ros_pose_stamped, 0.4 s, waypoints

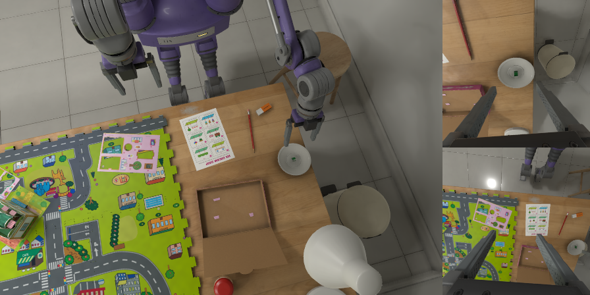R 409 -160 364, 0 0 -100, 0 100 0, 80. L 580 269 128, 32 -1 -95, 2 100 0, 80. Camera 785 -51 979, -27 7 -96, 24 97 1
right_pose: {position: {x: 0.4092, y: -0.1602, z: 0.3645}, orientation: {x: 0.000, y: 1.000, z: 0.000, w: 0.000}}
right_gripper: {position: 0.0800}
left_pose: {position: {x: 0.5797, y: 0.2689, z: 0.1280}, orientation: {x: 0.010, y: 0.986, z: -0.002, w: 0.164}}
left_gripper: {position: 0.0797}

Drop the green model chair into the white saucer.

finished: true
